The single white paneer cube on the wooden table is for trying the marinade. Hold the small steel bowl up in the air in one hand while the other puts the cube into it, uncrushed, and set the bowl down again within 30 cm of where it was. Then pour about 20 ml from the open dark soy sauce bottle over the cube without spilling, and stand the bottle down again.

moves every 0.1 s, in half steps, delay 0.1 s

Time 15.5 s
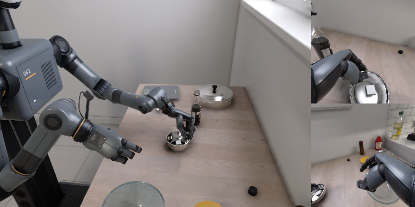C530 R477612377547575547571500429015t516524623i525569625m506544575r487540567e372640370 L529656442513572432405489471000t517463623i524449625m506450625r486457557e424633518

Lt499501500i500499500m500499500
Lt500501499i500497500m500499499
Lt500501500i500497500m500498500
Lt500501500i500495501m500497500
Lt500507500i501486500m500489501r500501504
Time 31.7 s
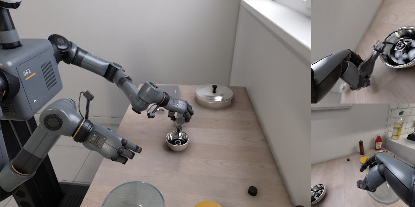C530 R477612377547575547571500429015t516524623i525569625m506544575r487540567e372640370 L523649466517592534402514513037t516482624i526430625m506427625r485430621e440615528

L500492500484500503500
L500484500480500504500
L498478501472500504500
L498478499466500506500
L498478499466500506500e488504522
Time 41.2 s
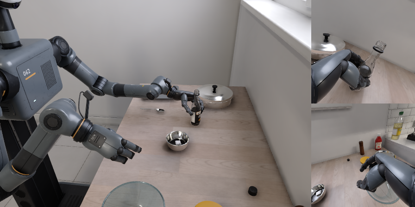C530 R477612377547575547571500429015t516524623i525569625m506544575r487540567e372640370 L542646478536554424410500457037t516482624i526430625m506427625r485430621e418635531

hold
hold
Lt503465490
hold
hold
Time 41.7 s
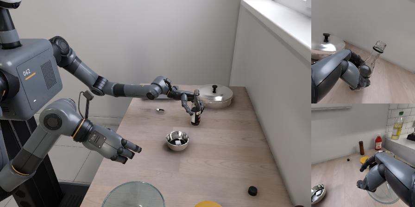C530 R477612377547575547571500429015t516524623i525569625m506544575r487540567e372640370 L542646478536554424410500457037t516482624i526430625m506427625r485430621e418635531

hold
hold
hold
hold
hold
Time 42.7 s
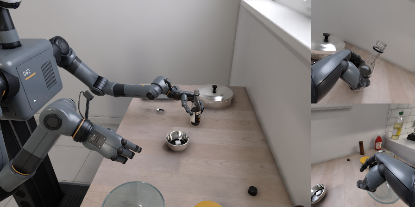C530 R477612377547575547571500429015t516524623i525569625m506544575r487540567e372640370 L542646478536554424410500457037t516482624i526430625m506427625r485430621e418635531

hold
hold
hold
Lt502467490m500513496
Lt501484497i499509498m500506499r500502500
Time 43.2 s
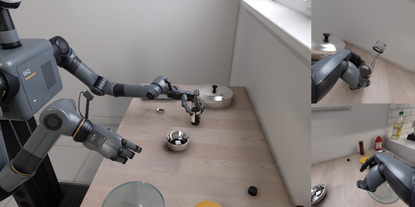C530 R477612377547575547571500429015t516524623i525569625m506544575r487540567e372640370 L542646478536554424410500457037t515482624i526430625m506427625r485430621e418635531

Lt501500500i500499500m500500501r500499500
Lt500501500m500499500
Lt500501500i500499500m500498500r500498500
Lt500501500i500499500m500498499r500498500
Lt500503500i500497500m500497500r500496500
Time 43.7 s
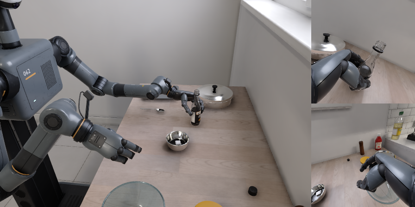C530 R477612377547575547571500429015t516524623i525569625m506544575r487540567e372640370 L542646478536554424410500457042t516484624i526427625m506424626r485428621e418635531

Lt500507499i501489499m500493499r499491500
Lt501510499i501485499m500488499r499487500
Lt501513500i502484499m500485499r499485500
Lt501511501i501488500m500488500r499486500
hold
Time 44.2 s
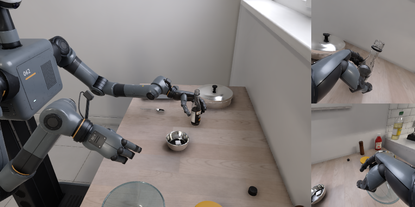C530 R477612377547575547571500429015t516524623i525569625m506544575r487540567e372640370 L542646478536554424410500457070t516497623i527410624m506410625r484412621e417635531

Lt500502500m500498500
hold
hold
hold
hold
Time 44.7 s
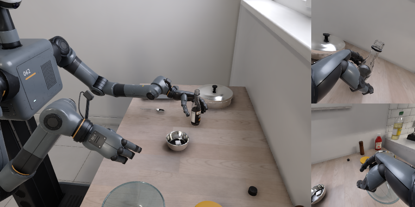C530 R477612377547575547571500429015t516524623i525569625m506544575r487540567e372640370 L542646478536554424410500457078t517501624i528406625m506406625r483406621e418635531

hold
hold
hold
hold
L496500507
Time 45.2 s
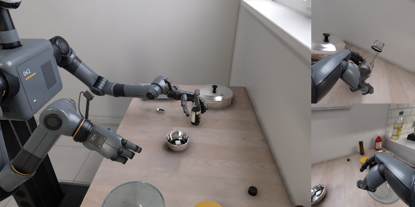C530 R477612377547575547571500429015t516524623i525569625m506544575r487540567e372640370 L542646478536554424410500457078t517501624i528406625m506406625r483406621e417635531

L491496517
L482490532
L478484546
L475470555502502501500
L470458561507502504500
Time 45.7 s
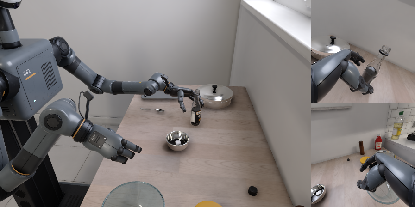C530 R477612377547575547571500429015t516524623i525569625m506544575r487540567e372640370 L538643486536555424410500457078t517501624i528406625m506406625r483406621e414635537

L471444563510500505500
L473432558512500507500
L476432551512502507500
L479440542512502505500
L484454532509502503500e503468537
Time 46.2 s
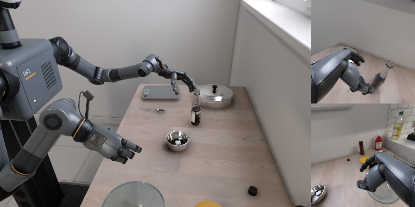C530 R477612377547575547571500429015t516524623i525569625m506544575r487540567e372640370 L530626503533564431410500457078t517501624i528406625m506406625r483406621e411627554

L492468521505500503500
L495482512503500503500
hold
L500498500
hold
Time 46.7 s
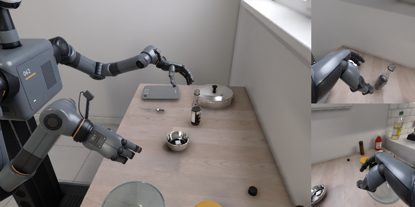C530 R477612377547575547571500429015t516524623i525569625m506544575r487540567e372640370 L528621506531567433410499457078t517501624i528406625m506406625r483406621e411623557

hold
L500500500
hold
hold
hold
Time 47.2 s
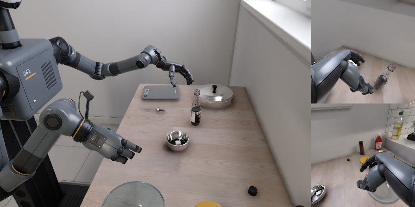C530 R477612377547575547571500429015t516524623i525569625m506544575r487540567e372640370 L528621506531567433409499457078t517501624i528406625m506406625r483406621e412623557

hold
hold
hold
hold
hold
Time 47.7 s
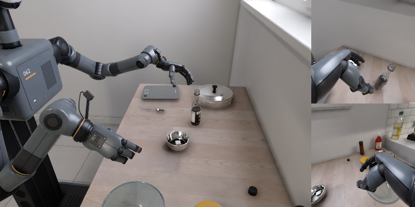C530 R477612377547575547571500429015t516524623i525569625m506544575r487540567e372640370 L528621506531567433409499457078t517501624i528406625m506406625r483406621e412623557

hold
hold
hold
hold
hold
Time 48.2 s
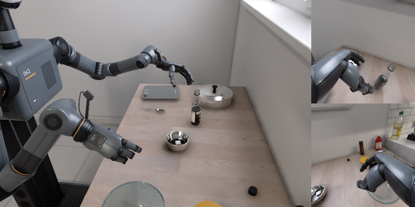C530 R477612377547575547571500429015t516524623i525569625m506544575r487540567e372640370 L528621506531567433409499457078t517501624i528406625m506406625r483406621e412623557

hold
hold
hold
hold
hold
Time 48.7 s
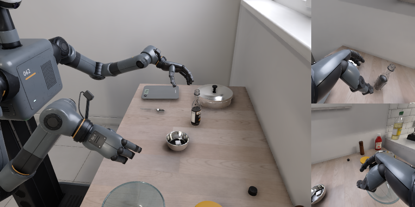C530 R477612377547575547571500429015t516524623i525569625m506544575r487540567e372640370 L528621506531567433409499457078t517501624i528406625m506406625r483406621e412623557

hold
hold
hold
hold
hold
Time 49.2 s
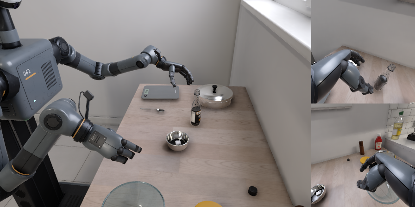C530 R477612377547575547571500429015t516524623i525569625m506544575r487540567e372640370 L528621506531567433409499457078t517501624i528406625m506406625r483406621e412623557

hold
hold
hold
hold
hold
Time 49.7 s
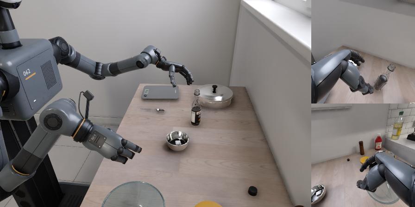C530 R477612377547575547571500429015t516524623i525569625m506544575r487540567e372640370 L528621506531567433409499457078t517501624i528406625m506406625r483406621e412623557

done
